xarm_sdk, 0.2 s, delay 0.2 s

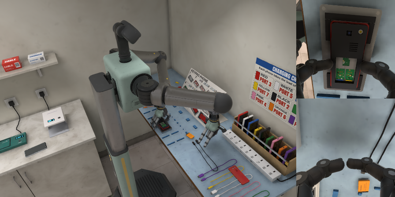R 456 -288 924, 0 1 -100, -97 -25 0, 2, tips 0 -11 129, 23 103 129, 0 9 130, -23 103 129. L 263 51 876, -2 2 -100, 100 0 -2, 40, tips 0 31 129, 23 -78 145, 0 -27 131, -23 -78 145. Base. Camera -286 -1141 2066, 29 75 -59, 90 -43 -10
right.set_servo_cartesian([456.2, -288.3, 924.2, 179.9, 0.5, -75.6])
right.set_gripper_position(16)
right.move_thumb(0.0, -11.1, 129.2)
right.move_index(23.0, 102.6, 129.2)
right.move_middle(0.0, 9.0, 130.2)
right.move_ring(-23.0, 102.9, 128.8)
left.set_servo_cartesian([263.0, 50.5, 876.1, -179.0, -1.3, 89.8])
left.set_gripper_position(272)
left.move_thumb(0.0, 31.0, 129.3)
left.move_index(23.0, -77.9, 145.0)
left.move_middle(0.0, -27.0, 130.7)
left.move_ring(-23.0, -77.7, 145.3)
base.move(0.0, 0.0, 0.0)

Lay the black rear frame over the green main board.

right.set_servo_cartesian([456.1, -288.3, 924.3, 179.9, 0.5, -75.6])
right.set_gripper_position(22)
right.move_thumb(0.0, -11.4, 129.1)
right.move_index(23.0, 102.9, 129.4)
right.move_middle(0.0, 9.3, 130.4)
right.move_ring(-23.0, 102.8, 128.9)
left.set_servo_cartesian([263.0, 50.6, 875.5, -179.0, -1.3, 89.8])
left.set_gripper_position(333)
left.move_thumb(0.0, 34.5, 129.7)
left.move_index(23.0, -90.6, 136.9)
left.move_middle(0.0, -29.9, 131.1)
left.move_ring(-23.0, -90.1, 137.3)
base.move(0.0, -0.2, 0.0)
